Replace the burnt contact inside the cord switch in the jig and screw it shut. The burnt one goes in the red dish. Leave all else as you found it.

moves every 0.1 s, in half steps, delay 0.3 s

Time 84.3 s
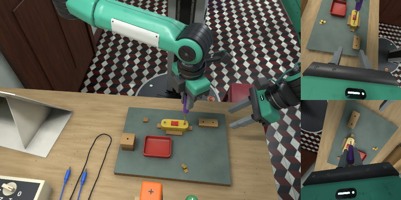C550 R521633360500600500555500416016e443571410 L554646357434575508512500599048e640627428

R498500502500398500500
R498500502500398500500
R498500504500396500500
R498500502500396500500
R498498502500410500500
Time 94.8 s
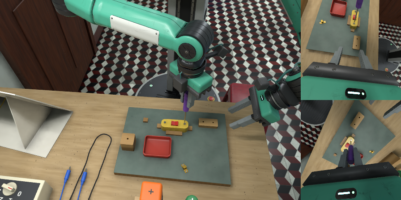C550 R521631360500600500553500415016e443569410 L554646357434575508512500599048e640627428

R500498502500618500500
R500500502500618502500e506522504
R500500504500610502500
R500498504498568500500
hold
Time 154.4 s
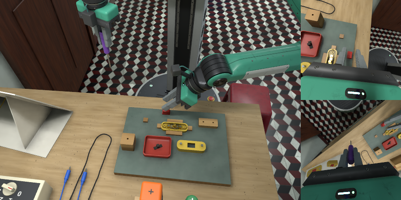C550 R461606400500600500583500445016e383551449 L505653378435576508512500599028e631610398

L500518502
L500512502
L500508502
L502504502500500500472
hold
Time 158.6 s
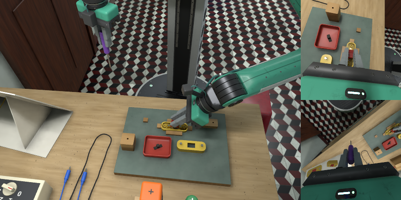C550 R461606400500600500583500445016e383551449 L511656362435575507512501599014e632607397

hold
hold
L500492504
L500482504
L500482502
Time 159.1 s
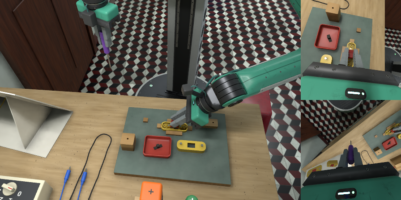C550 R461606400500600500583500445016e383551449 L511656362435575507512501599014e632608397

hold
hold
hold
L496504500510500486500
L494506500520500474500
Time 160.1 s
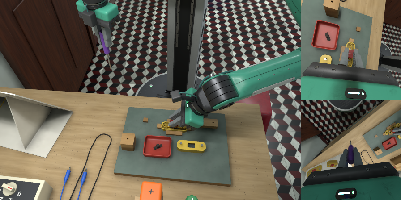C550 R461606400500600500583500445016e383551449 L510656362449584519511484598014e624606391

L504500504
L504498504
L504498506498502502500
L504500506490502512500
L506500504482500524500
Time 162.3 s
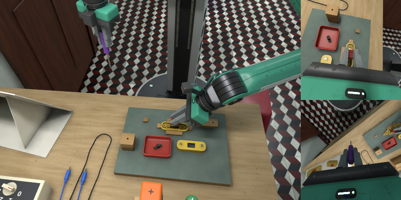C550 R461606400500600500583500445016e383551449 L511654363435576508513500599014e632607396

L496506496520500474500
L492506498524500470500
L494504500522500470500
L498502502512500482500
L502502502504500494500
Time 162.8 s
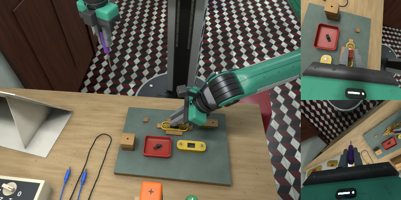C550 R461606400500600500583500445016e383551449 L510655362442580514512491599014e627606392

L504502504
L504500504
L504498504
L504498506498500502500
L504498506488500512500
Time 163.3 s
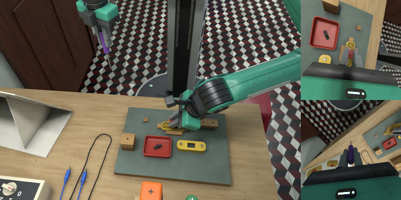C550 R461606400500600500583500445016e383551449 L510656362454586523510479597014e620605388

L504500504480500524500
L506500504476500530500e550506532
L504500504478500530500
L502502502486500518500
L500502500
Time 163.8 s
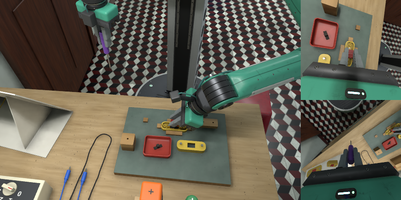C550 R461606400500600500583500445016e383551449 L511656363446583517512488599014e626606391

L498502500500500500500
L498502500
hold
hold
L500502502
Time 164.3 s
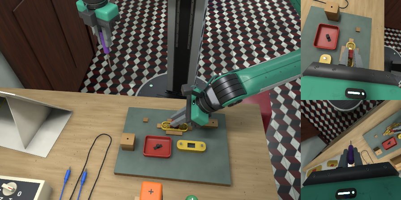C550 R461606400500600500583500445016e383551449 L511657363435576508512500599014e632607396

L500496502
L500484502
L500478502
hold
hold
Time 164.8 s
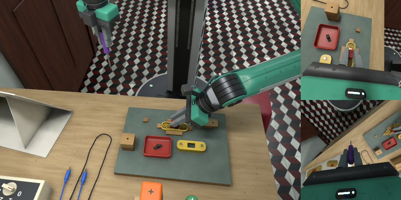C550 R461606400500600500583500445016e383551449 L511656363435576508512500599014e632607396

hold
L496502498510500488500
L494506496520500474500
L492506498524500468500
L496504500522500470500
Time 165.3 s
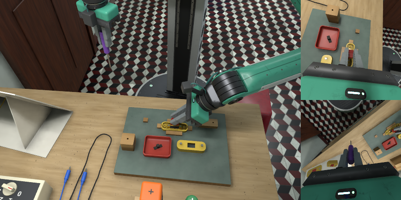C550 R461606400500600500583500445016e383551449 L511654363436576509512499599014e632606395

L498502500512500482500
L500502502504500494500
L504502506
hold
L504498504
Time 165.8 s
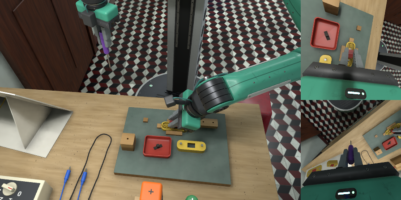C550 R461606400500600500583500445016e383551449 L510656362454586523510479597014e620604387

L504498504498500502500
L504498506490500514500
L506498506480500524500
L506500504476500530500
L504502502478500530500
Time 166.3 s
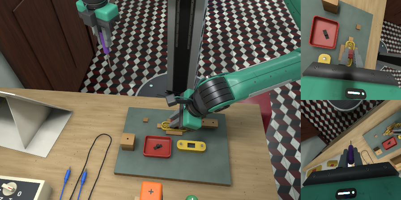C550 R461606400500600500583500445016e383551449 L510656362452585522510481598014e621604388

L502502502486500518500
L500504500
L498504500
L498502500
hold
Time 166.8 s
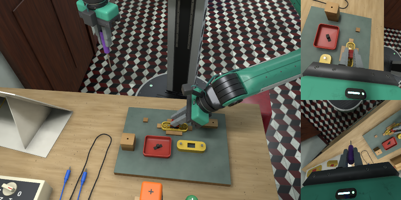C550 R461606400500600500583500445016e383551449 L511657363435576508512500599014e632607396

hold
hold
L500490502
L500478502
hold
L500492502
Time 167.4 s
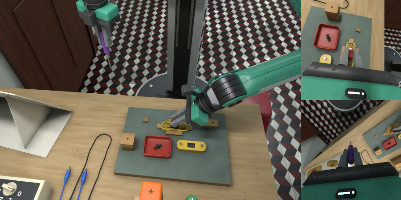C550 R461606400500600500583500445016e383551449 L511657363435576508512500599014e632607396

hold
hold
L494492520
L484488540
L475496564
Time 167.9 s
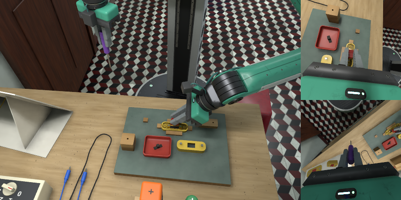C550 R461606400500600500583500445016e383551449 L511654363435576508512500599014e632606396

L469510578
L477530560
L490540530
L498530510
L500514504500500500512
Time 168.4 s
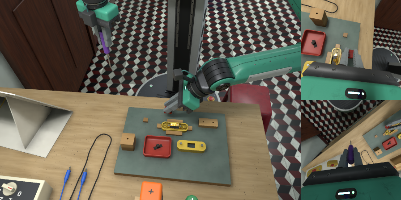C550 R461606400500600500583500445016e383551449 L506654375435576508512500599014e631609397

hold
L500500502
hold
hold
hold
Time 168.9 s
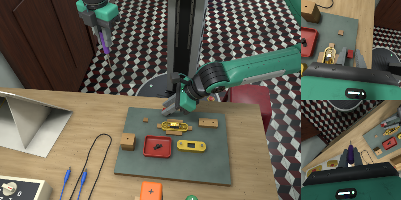C550 R461606400500600500583500445016e383551449 L505660379435576508512500599026e630612399

L500482502
L502466500
L508458486500500502500
L512458470500500502497
L520472450500500504500
L527488438500500504500
L525496444500498504500
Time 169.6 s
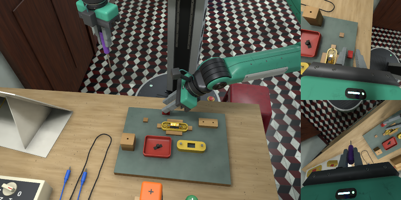C550 R461606400500600500583500445016e383551449 L505655377435575508512500599026e631610398

L516496460500498504500
L508498482500500502500
hold
hold
hold
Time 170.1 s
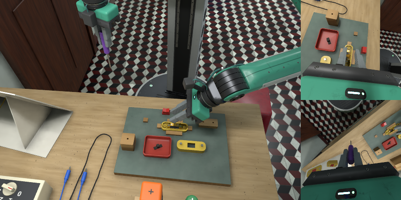C550 R461606400500600500583500445016e383551449 L511651364433573508511500599023e634606397

L498508500518502488496
L498514498536504474492
L496514496542506468500
L498514498540506470500
L500514502524504482500
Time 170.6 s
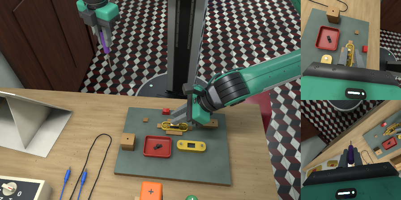C550 R461606400500600500583500445016e383551449 L511653362437576515512490599015e632606395

L502516508
L502514510
L502510506
L500506502
L500502502500500500485
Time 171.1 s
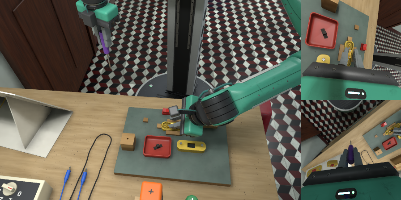C550 R461606400500600500583500445016e383551449 L511657362451580536512466593015e619605388

hold
hold
hold
hold
hold
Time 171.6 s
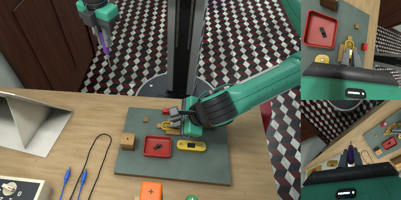C550 R461606400500600500583500445016e383551449 L511659363451580536512466593009e619606388

L500494502498498500500
L500490502494498500500
L500488502480500502500
L500488502466502504500
L502492502458500506500
L502496502458500506500
L500496502474500504500
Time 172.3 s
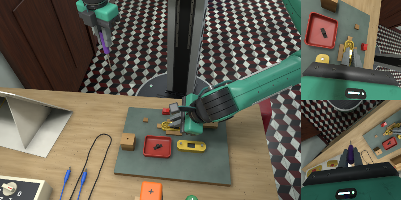C550 R461606400500600500583500445016e383551449 L511657363450582530512472595009e621605389

hold
hold
hold
L500504504498500492500
L502508506498500486500
